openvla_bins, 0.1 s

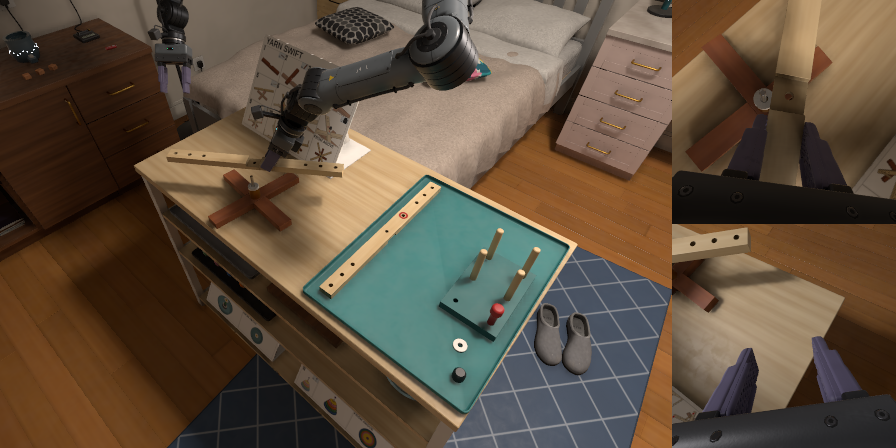R -481 -404 1243, -3 99 17, -100 -4 3, 56. L -177 -169 1104, -50 53 68, 14 -73 67, 35. Base. Camera 825, 0 -68 -74

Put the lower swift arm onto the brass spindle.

128 128 128 128 128 128 153 128 128 128 128 128 128 0 128 128 128
